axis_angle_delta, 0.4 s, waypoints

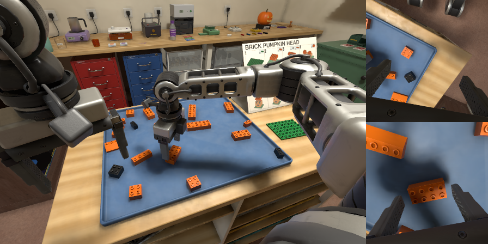R 440 -219 833, 0 0 -100, 58 -82 0, 76. L 341 -8 997, 0 0 -100, 0 100 0, 110. Base. Camera 112 -47 1227, 65 -43 -62, -55 -84 0

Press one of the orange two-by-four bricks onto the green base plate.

right position: -0.1 -0.1 0.0; rotation: 0.77 -0.63 -0.07 0.1
left position: 0.0 -0.1 0.0; rotation: 0.97 -0.14 0.20 0.1
base: 0.0 0.0 0.7
